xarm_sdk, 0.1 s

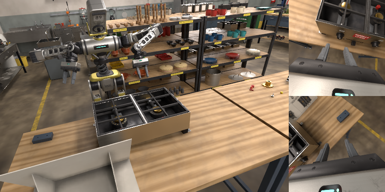R 498 -265 256, 47 -33 -82, -58 -82 0, 50. L 517 216 204, 63 -1 -78, -1 -100 0, 45. Base. Camera 1593 -122 689, -83 26 -50, 33 94 -6
right.set_servo_cartesian([498.2, -265.4, 255.7, 179.9, -34.8, -35.1])
right.set_gripper_position(389)
left.set_servo_cartesian([517.3, 215.7, 204.2, 179.8, -39.0, -0.3])
left.set_gripper_position(346)
base.move(0.0, 0.0, 0.0)

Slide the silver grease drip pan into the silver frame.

right.set_servo_cartesian([497.7, -265.6, 254.9, 179.9, -34.8, -35.1])
left.set_servo_cartesian([502.8, 248.4, 241.5, 180.0, -36.0, -0.3])
